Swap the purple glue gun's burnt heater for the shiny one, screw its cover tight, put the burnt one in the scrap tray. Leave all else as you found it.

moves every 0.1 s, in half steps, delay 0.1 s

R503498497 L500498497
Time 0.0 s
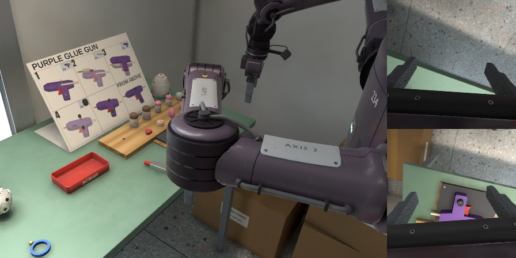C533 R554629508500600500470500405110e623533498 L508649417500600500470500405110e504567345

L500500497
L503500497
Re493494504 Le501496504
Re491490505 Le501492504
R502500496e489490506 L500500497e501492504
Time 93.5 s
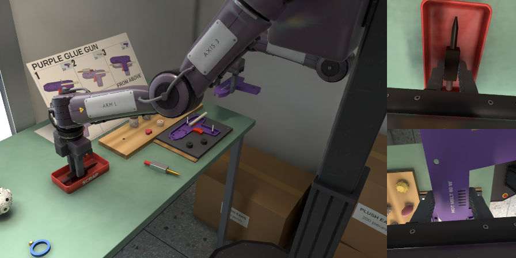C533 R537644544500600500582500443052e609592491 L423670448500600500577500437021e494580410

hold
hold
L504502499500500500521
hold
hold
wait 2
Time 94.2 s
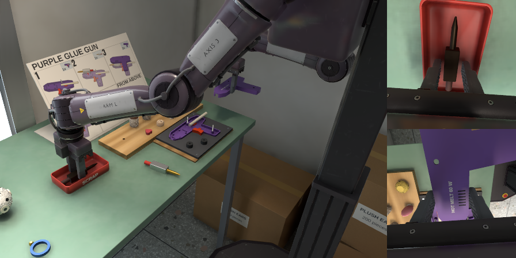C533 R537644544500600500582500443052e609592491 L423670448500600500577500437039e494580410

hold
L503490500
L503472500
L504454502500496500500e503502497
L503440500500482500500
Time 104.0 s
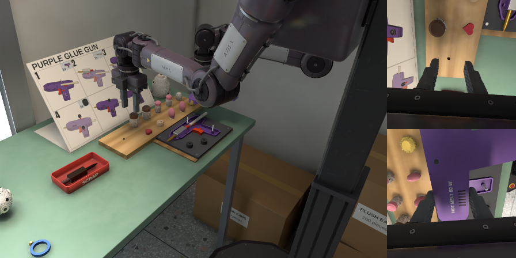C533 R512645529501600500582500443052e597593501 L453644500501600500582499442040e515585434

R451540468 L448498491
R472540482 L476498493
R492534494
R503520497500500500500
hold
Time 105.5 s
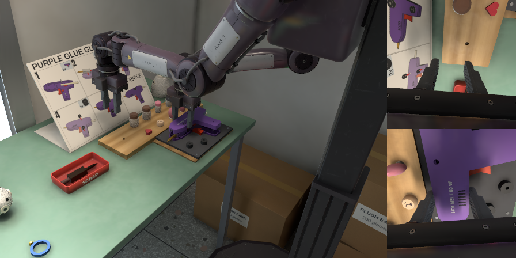C533 R499663510500600500582500442052e587591504 L441644498500600500582500442040e508581437

R503518500
R504516499
R502508499
hold
hold
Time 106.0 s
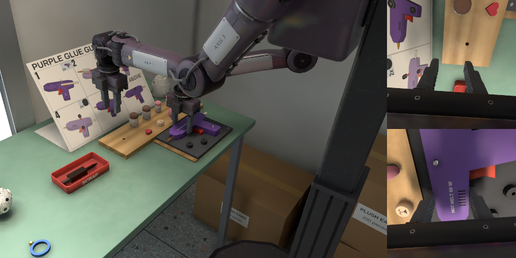C533 R499668510500600500582500442052e586591505 L441644498500600500582500442040e508581437

R503502500
R503502500500500500520
hold
hold
hold
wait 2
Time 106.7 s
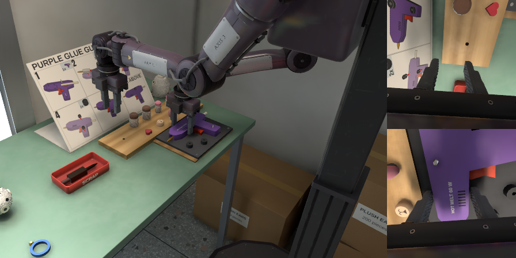C533 R499668510500600500582500442067e586591505 L441644498500600500582500442040e508581437

R502494499
R502476499
R507458496
R526458481
R548470461
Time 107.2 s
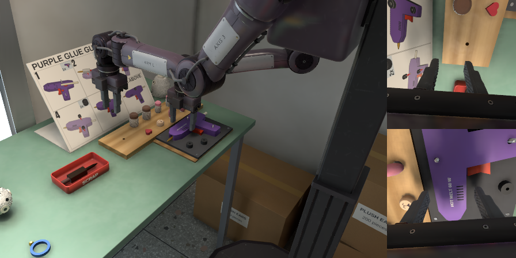C533 R499662509500600500582500442072e588591504 L441644498500600500582500442040e508581437

R566484445
R573492440
R565496449
R546498465
R523500481
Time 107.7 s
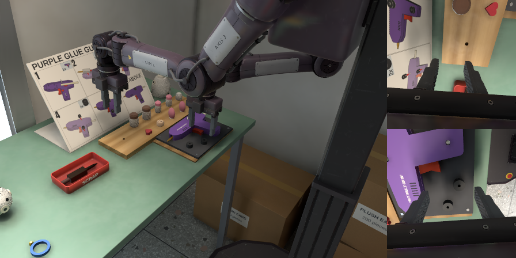C533 R516659496500600500582500442072e605593502 L441644498500600500582500442040e508581437

hold
hold
R502498499
R502500499500500500468
R502514499
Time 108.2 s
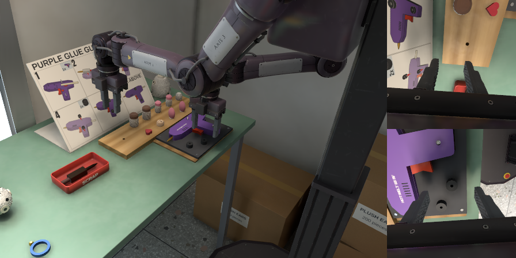C533 R518659495500600500582500442072e607592502 L441644498500600500582500442040e508581437

R502528499
R503536500
R501536502
R500530500
R502522499
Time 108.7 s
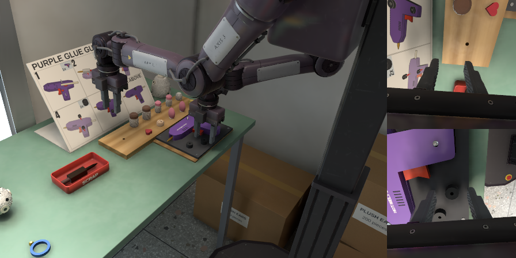C533 R518668495501600500582500442042e606593503 L441644498500600500582500442040e508581437

hold
R502502499
R502500499
hold
R503498500500500500472
hold
R502500499
hold
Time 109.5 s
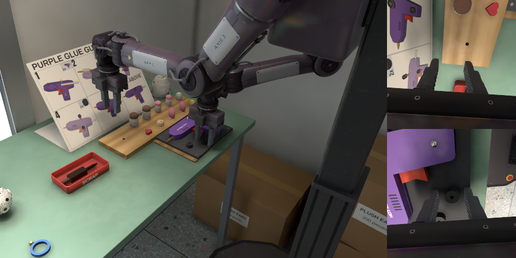C533 R518670495500600500581500442040e605593504 L441644498500600500582500442040e508581437

hold
hold
R502496499500498500500
R502482499500486500500
R503470500498470501500
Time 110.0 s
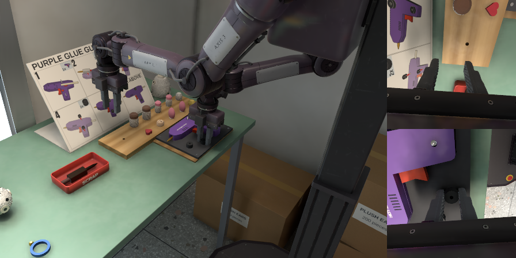C533 R518670495500600500582500443022e605593504 L441644498500600500582500442040e508581437

R503466500498438501500
R503468500500410500500
R501470502500398500500
R501474504500396500500
R506484511500394500500e490500500
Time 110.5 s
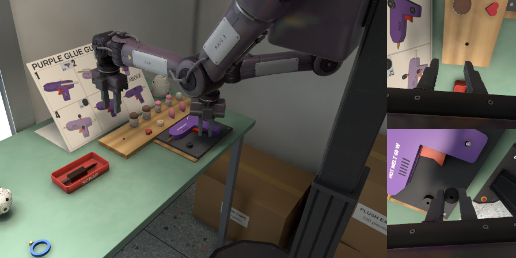C533 R518661495500600500600500504022e605592505 L441644498500600500582500442040e508581437

R511492520500394500500
R513496523500394500500
R514498527500396500500
R514500527499396498500
R512500527499394498500e480496529
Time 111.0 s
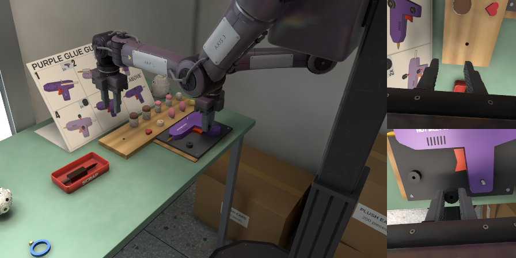C533 R520659500500600500549500587022e603592509 L441644498500600500582500442040e508581437

R513500528500396500500e491496523
R516500526500396500500e500498516 L502498499
R515498524500396500500e494494531
R513498525500396500500e484484562
R511498530500394500500e480474586
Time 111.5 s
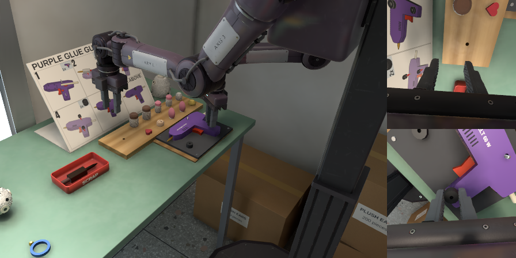C533 R523659507500600500461500592022e601591516 L441644498500600500582500442040e508581437

R512500527499396498500e476460606
R512500524499408498500e471448609
R512500521499424498500e473446593
R509498511499456498500e481464552
R504498502500486500500
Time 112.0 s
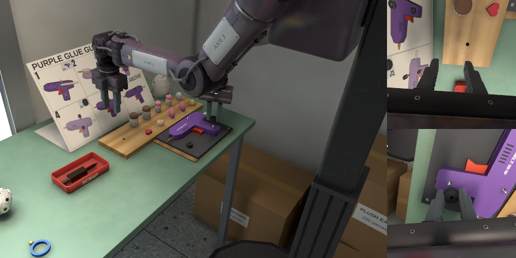C533 R526659515500600500401500516022e595580542 L441644498500600500582500442040e508581437

R502498496
hold
R499498496
R499500486e488498505
R498504476e481494508
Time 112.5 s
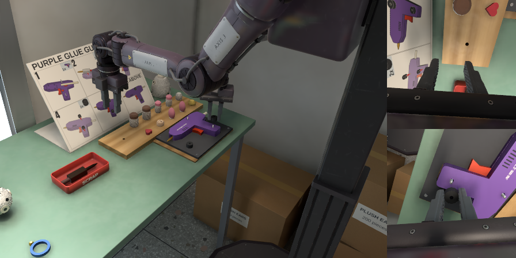C533 R527659515500600500400500510022e595578544 L441644498500600500582500442040e508581437

R498510481e482492507
R500514490e489494506
R503518495e492494506
R502518499e492494506
R500510500498498501500
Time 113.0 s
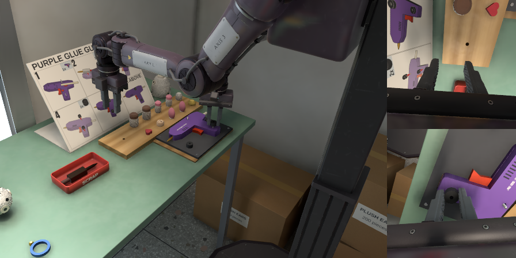C533 R526662512500600500400500510022e591577546 L441644498500600500582500442040e508581437

hold
R502500499500500500500
hold
hold
R502500499500550500500e497500500
R502500499500600500500
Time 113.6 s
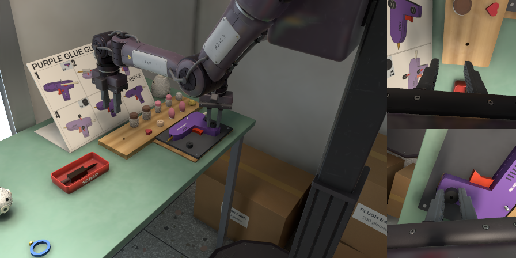C533 R526664512500600500400500509022e591576546 L441644498500600500582500442040e508581437

R502500499500616500500
R503500497500618500500
R503500497500618500500e522528461
R503500497500616500500
R502500499500616500500e525532443
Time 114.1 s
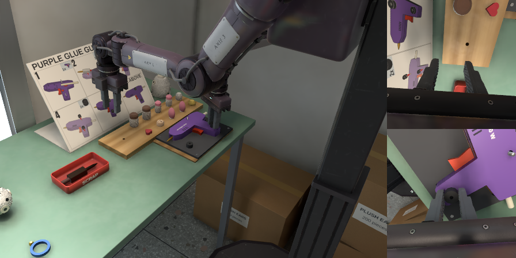C533 R526664512500600500458500591022e596581540 L441644498500600500582500442040e508581437

R500500497500616500500
R502500496500618500500
R502500499500618500500e521524434
R502500499500618500500
R500500497500616500500
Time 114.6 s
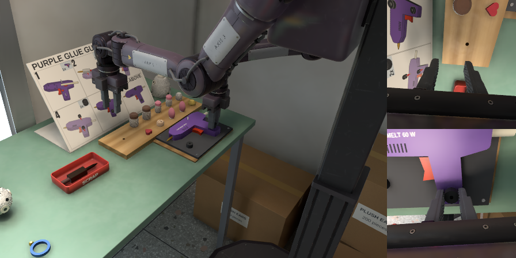C533 R526664512500600499564501577022e604589524 L441644498500600500582500442040e508581437

R500500497502616499500
R502498499502616499500
R502498499500616500500
R500500497500616500500
R500500497500616500500
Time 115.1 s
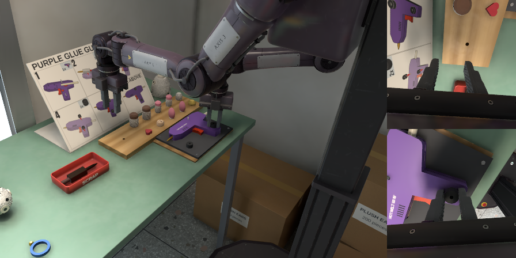C533 R526664512500600500597500476022e611592509 L441644498500600500582500442040e508581437

R500498497500616500500
R499498498500616500500
R499498498500616500500
R500498497500616500500
R500498497500616500500
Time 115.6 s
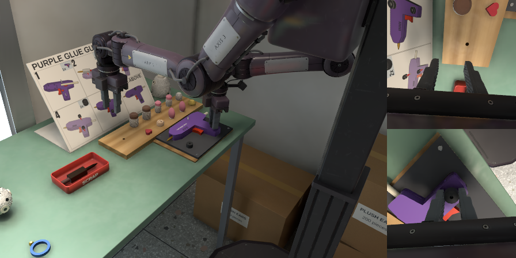C533 R526664512500600500520500402022e614592502 L441644498500600500582500442040e508581437

R500498500500616500500
R500498500500616500500
R500498497500616500500
R500500497500616500500
R502500499500616500500
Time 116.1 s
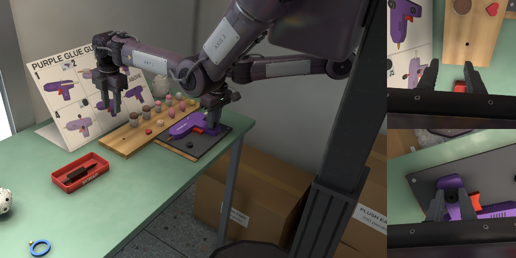C533 R526664512500600500420500440022e614592497 L441644498500600500582500442040e508581437

R502498499500616500500
R502498499500616500500
R500498500500618500500
R500498500500616500500
R500498500500616500500
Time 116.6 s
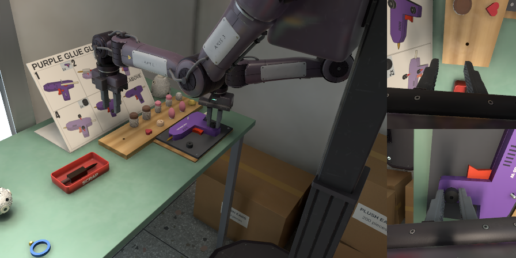C533 R526664512500600499411500546022e608592490 L441644498500600500582500442040e508581437

R502498499502616499500e471496477
R500498497502616499500e489498496
R502498499500616500500e498500504
R502498499500616500500e499502506
R502498499500616500500e496502501
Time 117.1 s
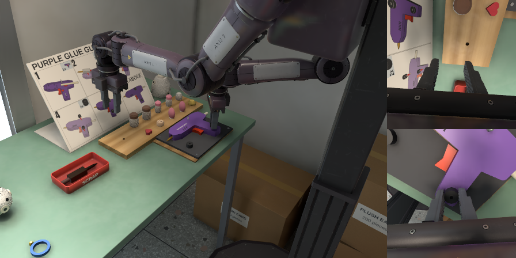C533 R526664512500600500503500600022e603591485 L441644498500600500582500442040e508581437

R502498499500608500500e494500499
R502498499500568500500
R502498499500524500500
hold
hold
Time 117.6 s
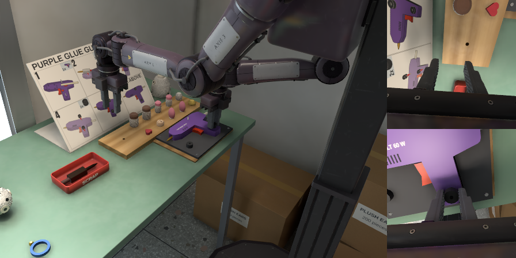C533 R526664512500600500570500572022e602591484 L441644498500600500582500442040e508581437

R502498499500500500512
hold
hold
hold
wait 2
R503500500500472500500e511504517
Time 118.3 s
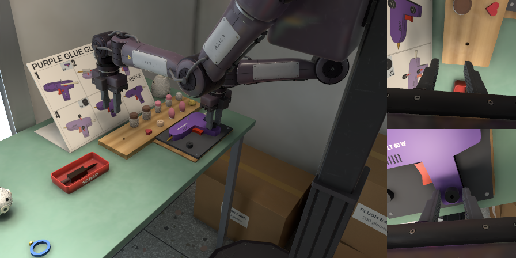C533 R526664511500600500570500571034e602591484 L441644498500600500582500442040e508581437

R500500500501424502500
R503498500500394500500
R503498500500384500500
R502498499498384501500
R502498499498384501500
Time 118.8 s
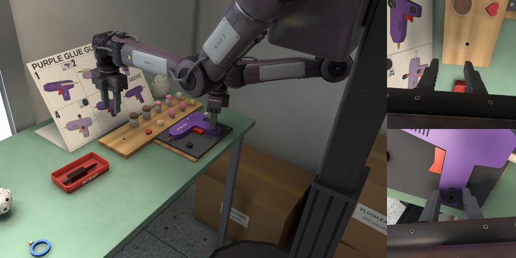C533 R526664512501600501506499600034e608592492 L441644498500600500582500442040e508581437

R502500499498384501500
R502500499500384500500
R502498499500384500500
R502498499498384501500
R502500499498384501500
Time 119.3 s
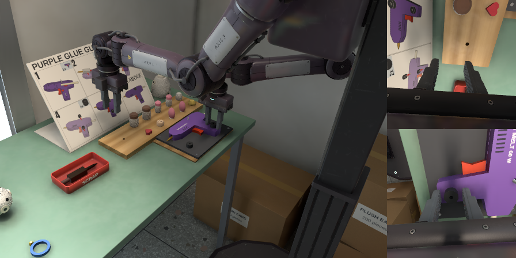C533 R526664512500600501412500548034e613592497 L441644498500600500582500442040e508581437

R502500499500384500500
R502498499500384500500
R502498499499384498500e489502522
R500498500499384498500
R501498502500384500500
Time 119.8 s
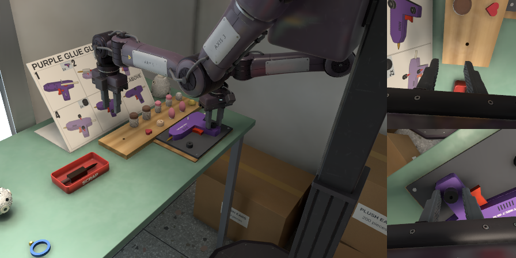C533 R526664511500600500419500442034e614592503 L441644498500600500582500442040e508581437

R502500499498386501500
R503500497499384498500
R502498499499384498500
R500498497500384500500e470498545
R500500497500384500500
